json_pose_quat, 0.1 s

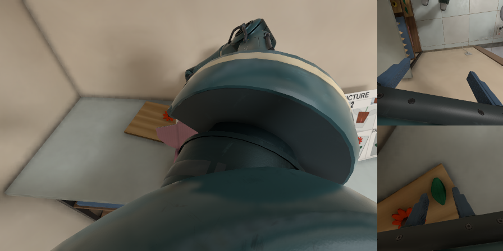R 292 -642 47, 1 0 -100, -98 19 -1, 46. L 382 168 482, 0 0 -100, 0 100 0, 110. Base. Head -66 48. Camera 62 -72 625, 27 -61 -74, -91 -41 0
{"right": {"position": [0.292, -0.642, 0.047], "rotation": [0.003, -0.637, 0.771, -0.002], "gripper": 0.046}, "left": {"position": [0.382, 0.168, 0.482], "rotation": [0.000, -0.001, 1.000, 0.000], "gripper": 0.110}, "base": [0.000, 0.000, 0.000], "head": [-1.151, 0.837]}

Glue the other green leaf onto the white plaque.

{"right": {"position": [0.293, -0.642, 0.032], "rotation": [0.002, -0.637, 0.771, -0.006], "gripper": 0.041}, "head": [-1.149, 0.837]}
